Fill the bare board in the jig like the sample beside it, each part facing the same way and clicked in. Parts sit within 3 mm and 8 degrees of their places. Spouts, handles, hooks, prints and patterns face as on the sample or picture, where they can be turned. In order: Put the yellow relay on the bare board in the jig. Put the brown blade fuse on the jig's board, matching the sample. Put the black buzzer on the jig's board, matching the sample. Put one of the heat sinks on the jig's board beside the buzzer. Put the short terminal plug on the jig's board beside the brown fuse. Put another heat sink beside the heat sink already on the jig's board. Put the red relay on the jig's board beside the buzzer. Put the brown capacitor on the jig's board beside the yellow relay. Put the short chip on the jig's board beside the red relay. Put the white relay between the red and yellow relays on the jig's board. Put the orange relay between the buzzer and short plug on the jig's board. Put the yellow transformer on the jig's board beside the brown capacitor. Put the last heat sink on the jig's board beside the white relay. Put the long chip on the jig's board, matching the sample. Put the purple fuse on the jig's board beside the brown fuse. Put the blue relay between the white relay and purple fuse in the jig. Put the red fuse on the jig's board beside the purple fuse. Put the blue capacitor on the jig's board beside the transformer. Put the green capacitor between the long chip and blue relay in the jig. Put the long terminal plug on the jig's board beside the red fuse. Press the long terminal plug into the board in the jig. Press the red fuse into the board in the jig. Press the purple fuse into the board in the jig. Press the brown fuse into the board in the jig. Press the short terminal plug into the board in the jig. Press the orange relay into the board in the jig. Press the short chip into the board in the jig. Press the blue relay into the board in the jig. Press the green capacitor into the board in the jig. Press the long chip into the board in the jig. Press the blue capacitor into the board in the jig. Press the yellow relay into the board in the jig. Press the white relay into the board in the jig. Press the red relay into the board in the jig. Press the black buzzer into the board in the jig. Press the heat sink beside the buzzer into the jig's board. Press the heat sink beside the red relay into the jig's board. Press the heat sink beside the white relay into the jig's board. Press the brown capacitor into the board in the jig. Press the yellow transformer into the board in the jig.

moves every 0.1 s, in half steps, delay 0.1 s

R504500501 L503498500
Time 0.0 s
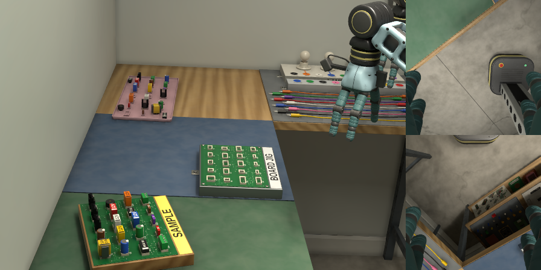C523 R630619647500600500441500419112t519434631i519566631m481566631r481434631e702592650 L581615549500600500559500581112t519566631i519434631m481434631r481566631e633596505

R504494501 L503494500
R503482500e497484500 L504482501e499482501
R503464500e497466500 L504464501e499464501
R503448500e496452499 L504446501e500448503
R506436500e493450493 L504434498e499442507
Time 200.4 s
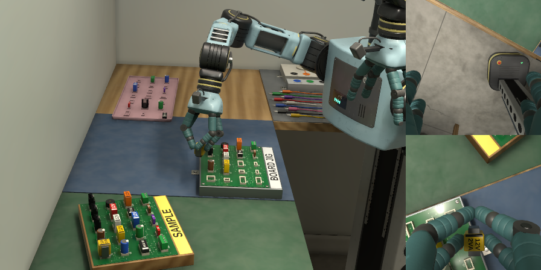C523 R502654596488592462404500528000t519495630i519508631m481519631r481482631e524604692 L585594522500600500456500590112t519566631i519434631m481434631r481566631e648575547

R537508463496458499500
R530508473497466500500
R521504484497476500500
R512502492
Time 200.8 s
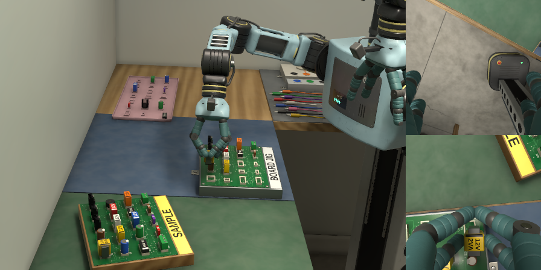C523 R508655590498591458400500505000t519495630i519508631m481519631r481482631e524607688 L585594522500600500456500590112t519566631i519434631m481434631r481566631e648575547

hold
R501498501500498500500
hold
hold
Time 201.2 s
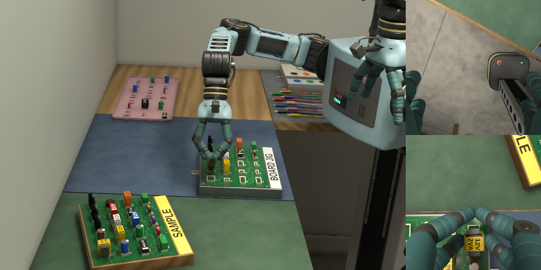C523 R509655589500591458400500500000t519495630i519508631m481519631r481482631e524607687 L585594522500600500456500590112t519566631i519434631m481434631r481566631e648575547

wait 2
R502498504
R500498506
hold
R500498506
hold
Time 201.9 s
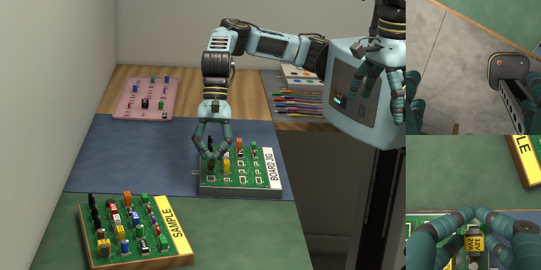C523 R509655589500591458400500500000t519495630i519508631m481519631r481482631e524607688 L585594522500600500456500590112t519566631i519434631m481434631r481566631e648575547

hold
hold
R501512501
R501528501
R501542501
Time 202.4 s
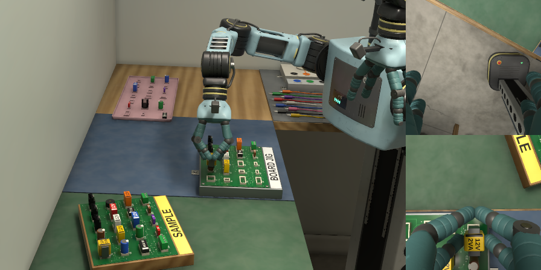C523 R509657589500591458400500500000t519495630i519508631m481519631r481482631e523608688 L585594522500600500456500590112t519566631i519434631m481434631r481566631e648575547

R503546503
R503538503
R502524504
R502514504
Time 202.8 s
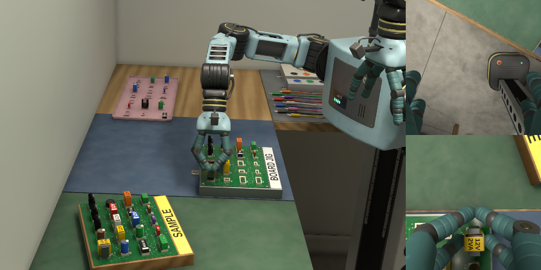C523 R509664589500591458400500500000t519495630i519508631m481519631r481482631e523611688 L585594522500600500456500590112t519566631i519434631m481434631r481566631e648575547

R502508504
hold
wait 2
Rt500500499i500498499m500496499r500504499
Rt500492501i500505500m500499500r500501500
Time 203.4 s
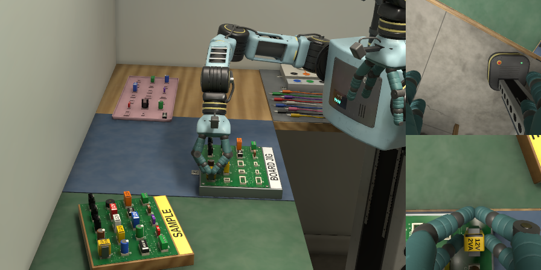C523 R509665589500591458400500500000t519495630i519508631m481519631r481482631e523612688 L585594522500600500456500590112t519566631i519434631m481434631r481566631e648575547

Rt500485501i500512500m500502500r500497500
Rt500484501i500514501m500503500r500496500
Rr500496500
R501498501i500505500
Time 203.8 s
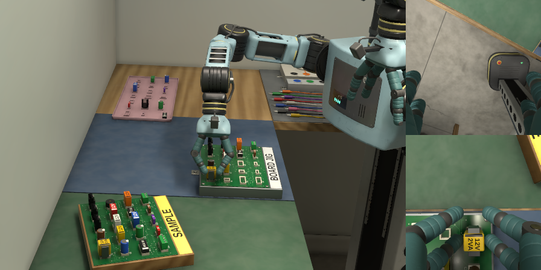C523 R509665589500591458400500500026t519479631i519521631m481521631r481479631e523612688 L585594522500600500456500590112t519566631i519434631m481434631r481566631e648575547

Rt500499500r500499500
hold
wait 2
R500488503500502500500
R500470506
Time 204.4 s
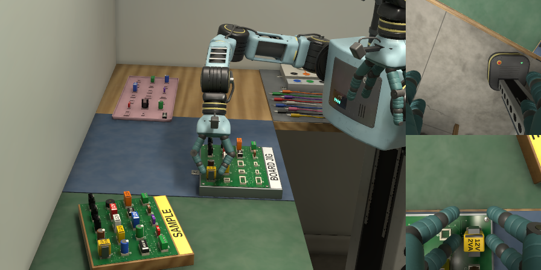C523 R509665589500591458400500501029t519477631i519522631m481522631r481478631e523612688 L585594522500600500456500590112t519566631i519434631m481434631r481566631e648575547

R490458529500510500500
R476456567499522499500
R459466604499532499500e495474596
R451478624497540500500
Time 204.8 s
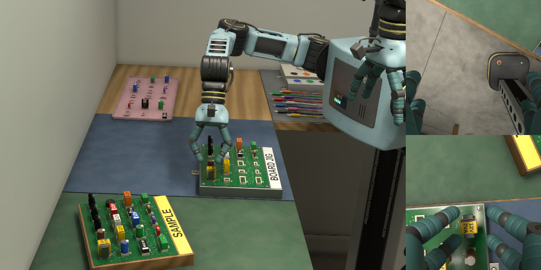C523 R506658598496591458401500511029t519477631i519522631m481522631r481478631e522608697 L585594522500600501456500590112t519566631i519434631m481434631r481566631e648575547

R447488631497542500500
R449494632499544499500
R449498632499544499500
R449500632500544500500
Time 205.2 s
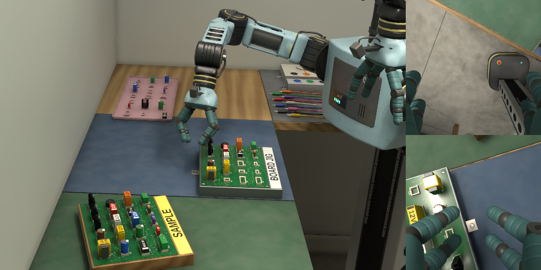C523 R497657617486590458406501533029t519477631i519522631m481522631r481478631e523606712 L585594522500600500456500590112t519566631i519434631m481434631r481566631e648575547

R449502632499544501500
R447500634499544501500e536510593
R447500634499544501500e539512585
R449500632500544500500e541514579
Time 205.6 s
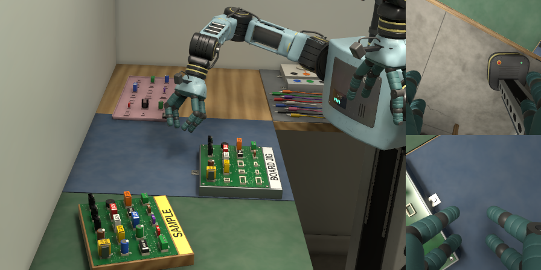C523 R486656642474589462419501559029t519477631i519522631m481522631r481478631e530609734 L585594522500600500456500590112t519566631i519434631m481434631r481566631e648575547

R449502632500544500500
R450500631501544501500
R449500632500544503500
R450500634500544503500
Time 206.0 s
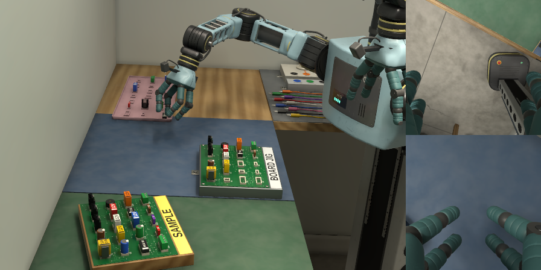C523 R477656665464588470437501578029t519477631i519522631m481522631r481478631e537613747 L585594523500600500456500590112t519566631i519434631m481434631r481566631e648575547

R450502634500544503500
R451502632501544501500
R451500632501544501500
R451500632500544503500
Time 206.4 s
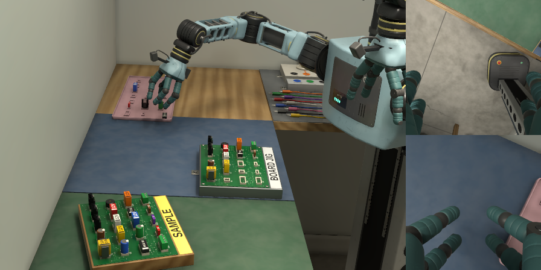C523 R468657688457588479459501591029t519477631i519522631m481522631r481478631e544617754 L585594523500600500456500590112t519566631i519434631m481434631r481566631e648575547

R451506632500544503500
R451516632500544503500
R454526629500544503500
R457536621503540503500
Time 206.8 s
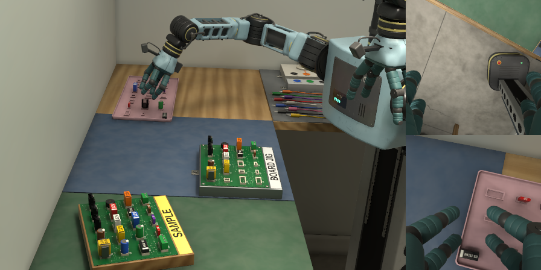C523 R459659710452587490483502599029t519477631i519522631m481522631r481478631e549620758 L585594523500600500456500590112t519566631i519434631m481434631r481566631e648575547

R464538600503534503500
R476534573503524503500
R485524546501516501500
hold
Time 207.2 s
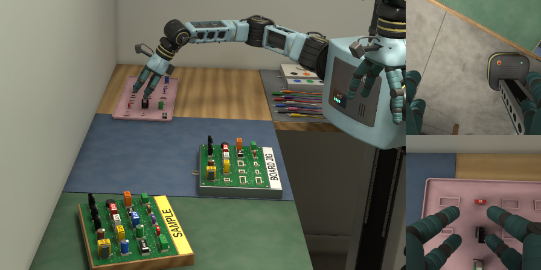C523 R454665725451587499500501600029t519477631i519522631m481522631r481478631e550621759 L585594523500600500456500590112t519566631i519434631m481434631r481566631e648575547

hold
hold
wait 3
R503498497
hold
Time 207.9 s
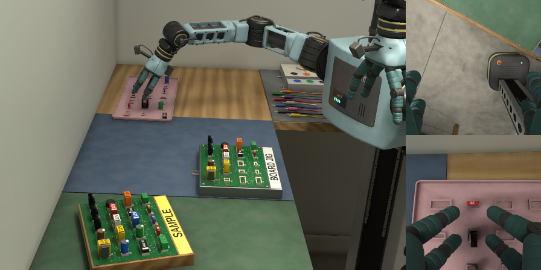C523 R453666726450587500501501600029t519477631i519522631m481522631r481478631e550621759 L585594523500600500456500590112t519566631i519434631m481434631r481566631e648575547

hold
hold
R503514500499502501500t500504500i500496500m500496500r500504500
R503528500t500506498i500493498m500493498r500508497
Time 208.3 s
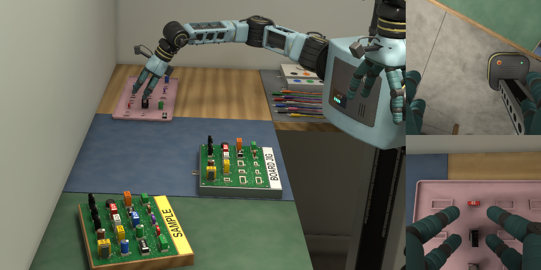C523 R453666725450587500501501600029t519478631i519522631m481522631r481478631e550621759 L585594523500600500456500590112t519566631i519434631m481434631r481566631e648575547

R503532500t500503500i500497500m500497500r500503500
R503526500500502500500t500506498i500491497m500492497r500509497
R503516500t500499501i500501501m500501501r500498501
Ri500502501
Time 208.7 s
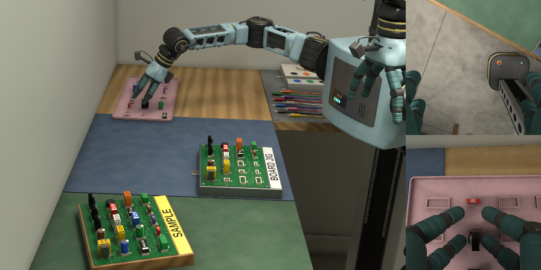C523 R454671725450587500503501600015t519484630i519515629m481515629r481485630e550622759 L585594523500600500456500590112t519566631i519434631m481434631r481566631e648575547

hold
Rt500499500r500498501
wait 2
Rt500505500i500496500m500495500r500505500
hold
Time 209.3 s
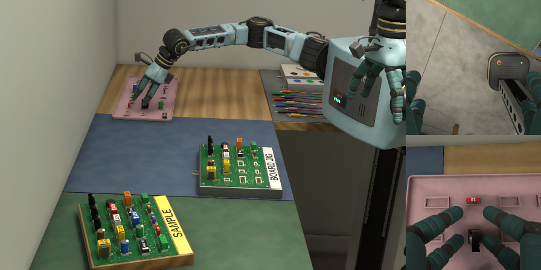C523 R454671725450587500503501600019t519482631i519518631m481517631r481482631e550622759 L585594523500600500456500590112t519566631i519434631m481434631r481566631e648575547

Rt500505500i500495500m500495500r500506500
Rt500505500i500495500m500495500r500505500
Rt500505500i500496500m500498500r500506500
Rt500505500i500495500m500500499r500500499
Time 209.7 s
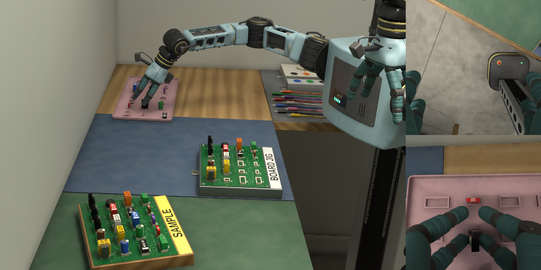C523 R454671725450587500503501600007t519489631i519512631m481514632r481487632e550622759 L585594523500600500456500590112t519566631i519434631m481434631r481566631e648575547

Rt500505500i500495500m500500499r500500499
Rt500505500i500495500
Ri500495500
Rt500502499i500497499m500496499r500504499
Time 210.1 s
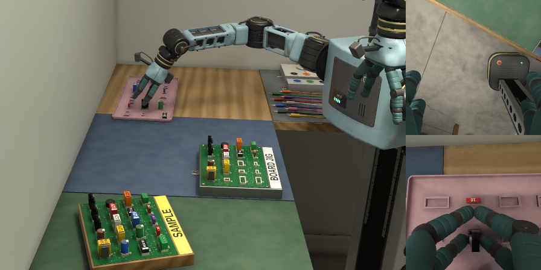C523 R454671725450587500503501600000t519494631i519507631m481514631r481487631e550622759 L585594523500600500456500590112t519566631i519434631m481434631r481566631e648575547

Rt500502498i500496497m500495498r500506498
hold
R501486501t500504499i500495498m500494498r500506498
R503468500
R508442488500494500500t500503499
R518418465500486500500
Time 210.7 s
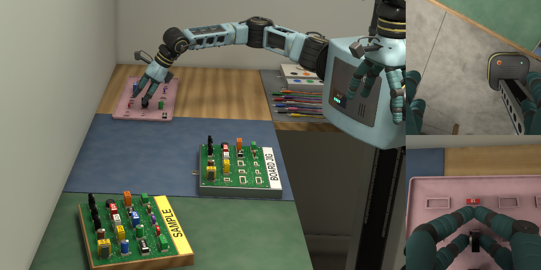C523 R454668725450587500503501600000t519495631i519508631m481513631r481487631e550621759 L585594523500600500456500590112t519566631i519434631m481434631r481566631e648575547

R531412436501474501500
R543426409501464501500
R552450390500456500500
R558474382500452500500
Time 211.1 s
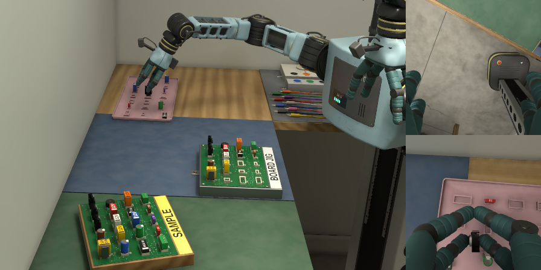C523 R459655714450586493487501599000t519495631i519507631m481513631r481487631e550620759 L585594523500600500456500590112t519566631i519434631m481434631r481566631e648575547

R559490380501450499500
R560496379500450500500i500496498
R560500379499450499500
R562500377499450499500
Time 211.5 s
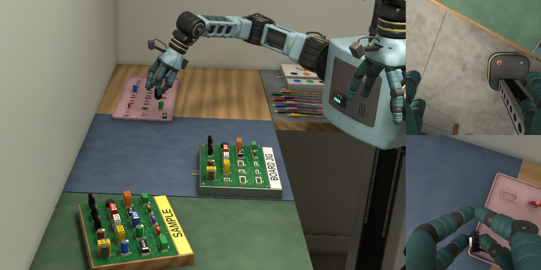C523 R469653693454586479459500591000t519495631i519507631m481513631r481487631e547619757 L585594523500600500456500590112t519566631i519434631m481434631r481566631e648575547

R562500377499450499500t500502499e468484470
R562500377499450499500e465480467
R560500379499450499500e462478462
R560500379500450500500e459480456
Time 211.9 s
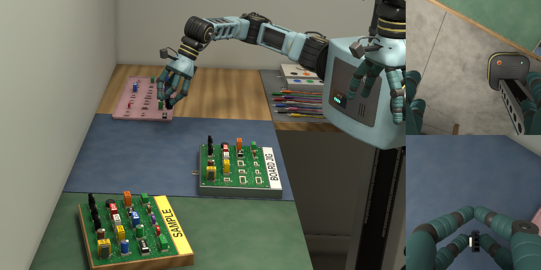C523 R479653671462587467434500576000t519494631i519507631m481513631r481487631e541616751 L585594523500600500456500590112t519566631i519434631m481434631r481566631e648575547

R562500380500448500500e455480448
R563500379500448500500e454480441
R563500379499450499500
R563500379499450499500
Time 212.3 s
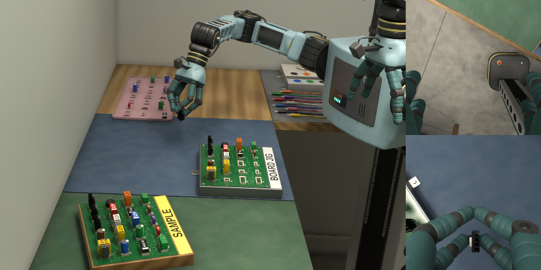C523 R489653650474587458415500553000t519494631i519507631m481513631r481487631e533612742 L585594523500600500456500590112t519566631i519434631m481434631r481566631e648575547

R562502380499450499500
R563504381499450499500
R562506383497450500500e463490411
R559508389497452500500t500502499
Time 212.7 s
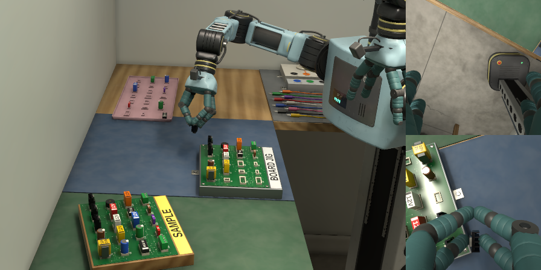C523 R500653630488587453403500526000t519494631i519507631m481513631r481487631e526610728 L585594522500600500456500590112t519566631i519434631m481434631r481566631e648575547

R550508405497460500500
R538508429499470499500
R527504456500482500500i500497499
R513502480499490501500
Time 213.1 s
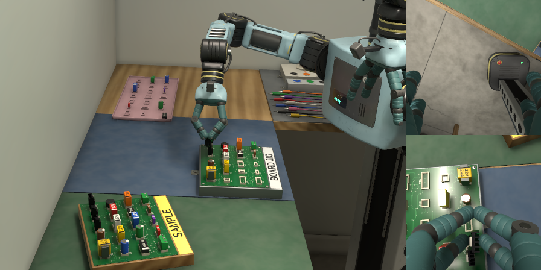C523 R508654615498587451400500505000t519494631i519507631m481513631r481487631e523610718 L585594522500600500456500590112t519566631i519434631m481434631r481566631e648575547

Ri500497498
hold
hold
hold
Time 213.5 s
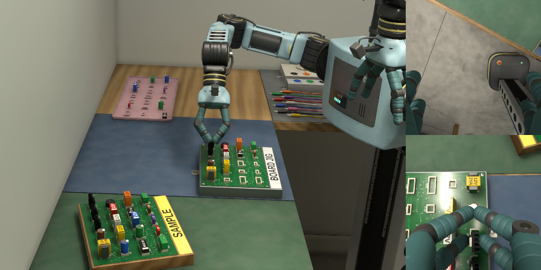C523 R509655612500587450400500500000t519494631i519508630m481513631r481487631e522610715 L585594522500600500456500590112t519566631i519434631m481434631r481566631e648575547

hold
hold
R502498504
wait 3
R500510503500500497500
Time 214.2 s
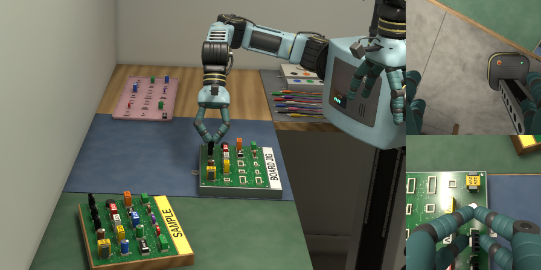C523 R509655612500587450400500500000t519494631i519508630m481513631r481487631e522610715 L585594522500600500456500590112t519566631i519434631m481434631r481566631e648575547

R500524503
R500536503500500497500
R503540503
R503538503
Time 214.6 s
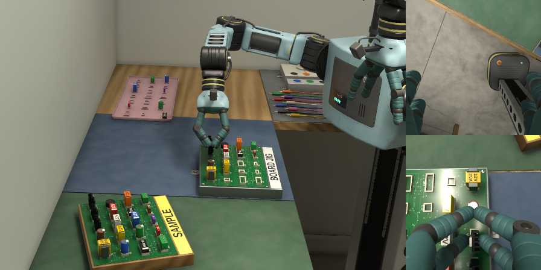C523 R509660612501587450400502500000t519494631i519508630m481513631r481487631e522613715 L585594522500600500456500590112t519566631i519434631m481434631r481566631e648575547

R503530503
R501520501
R501512501
R501508501
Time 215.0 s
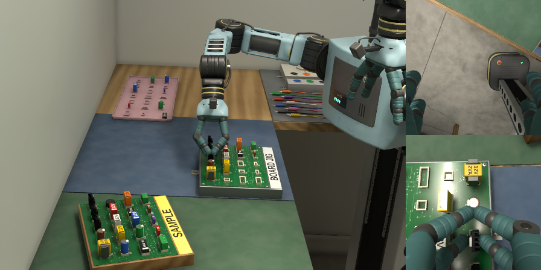C523 R509664612501587450400502500000t519494631i519508630m481513631r481487631e522614715 L585594522500600500456500590112t519566631i519434631m481434631r481566631e648575547

R501506501
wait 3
Rt500500499i500498499m500495499r500505499
Rt500495500i500503500m500499499r500501499
Rt500489501i500509501m500503500r500497500
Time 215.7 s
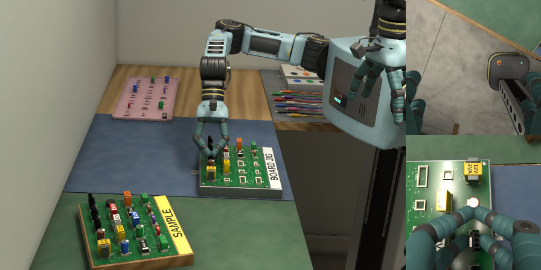C523 R509665612501587450400501500000t519494630i519508630m481513631r481488631e522615715 L585594522500600500456500590112t519566631i519434631m481434631r481566631e648575547

Rt500489501i500510501m500504500r500495500
hold
hold
hold
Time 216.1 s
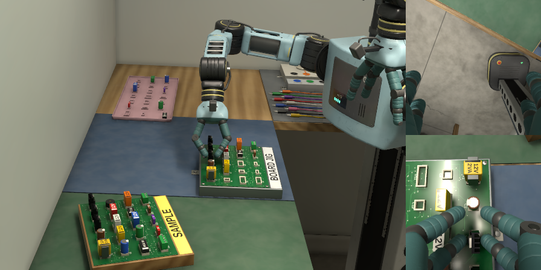C523 R509665612501587450400502500019t519482631i519517631m481517631r481483631e522615715 L585594522500600500456500590112t519566631i519434631m481434631r481566631e648575547

Rt500501500
R502488504t500501500
R500470506i500499500
R491458527499500499500
R477458566500500497500
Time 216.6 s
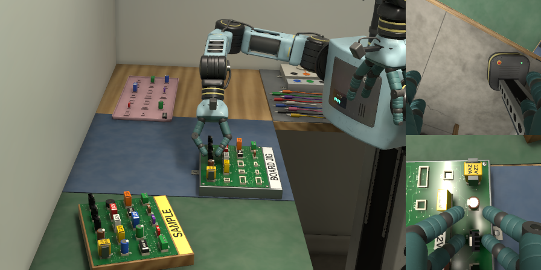C523 R509662613501587450400502500019t519483631i519518631m481517631r481482631e522614717 L585594522500600500456500590112t519566631i519434631m481434631r481566631e648575547

R463466602e524496580
R454476621498500496500
R451486629500498494500
R450494631
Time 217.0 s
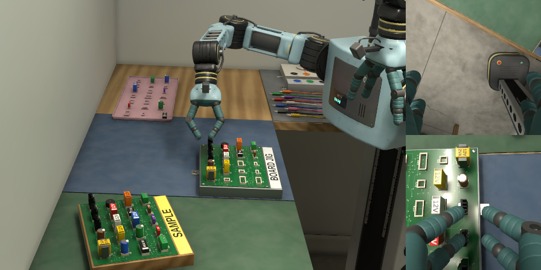C523 R503657629503586449400503501018t519483631i519517631m481517631r481482631e527614731 L585594522500600500456500590112t519566631i519434631m481434631r481566631e648575547

R450500631501498496500
R450502631501498496500
R450500631
R449500632501500496500
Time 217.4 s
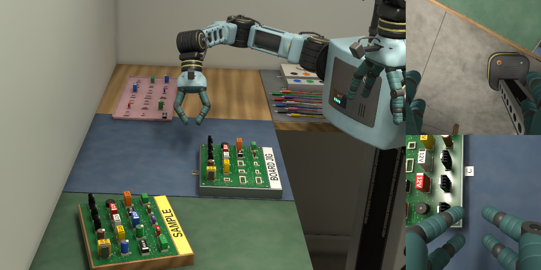C523 R494656651506586449400506499018t519483631i519517631m481517631r481482631e534618744 L585594522500600500456500590112t519566631i519434631m481434631r481566631e648575547

R450502631501500496500
R451502632501500496500
R451508632501498496500
R451518629501498496500e518502516
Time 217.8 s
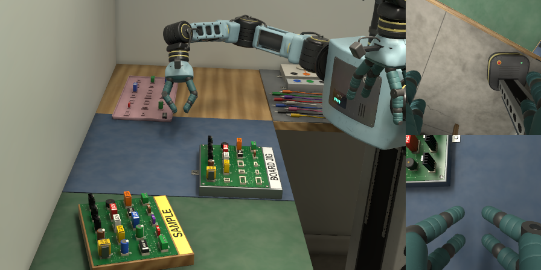C523 R485657674508586449400508499018t519483631i519517631m481517631r481482631e540619751 L585594523500600500456500590112t519566631i519434631m481434631r481566631e648575547

R454530624501498496500e510502510
R456542615501500496500e504504504
R464544598
R475540572501500499500
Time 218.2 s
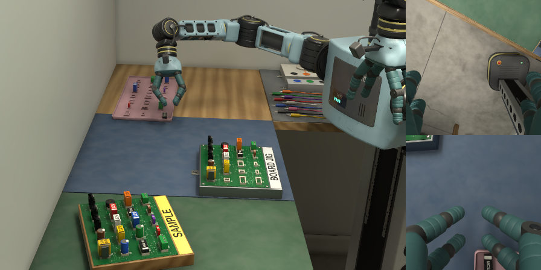C523 R477662694511585449401511498018t519483631i519517631m481517631r481482631e541620752 L585594523500600500456500590112t519566631i519434631m481434631r481566631e648575547

R485526543
R494514521
hold
hold
